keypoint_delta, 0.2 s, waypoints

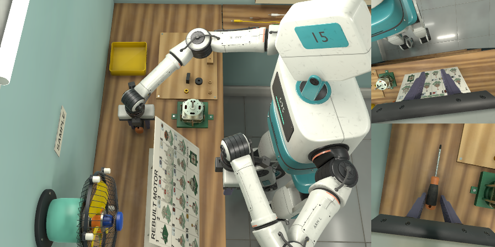R -185 1571 812, 0 99 14, 100 -1 1, 47. L 121 1294 473, 0 100 0, -2 0 -100, 51. Base. Camera 1578, 0 89 46, 100 1 0

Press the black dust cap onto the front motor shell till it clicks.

R500483498500499499500499500 L500500500 B500500500
